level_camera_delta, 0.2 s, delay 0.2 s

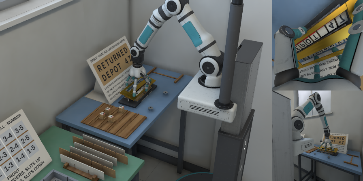R 0 1163 1980, 0 100 2, -87 -1 49, 96, tips 0 -58 147, 110 -36 131, 35 42 146, -35 43 146, -101 -33 139. Base. Camera 1220, 0 51 86, 100 1 0

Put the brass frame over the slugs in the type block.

R500497500500500499486t500506500i504499498m497498501r505499501l492498494 B500500500
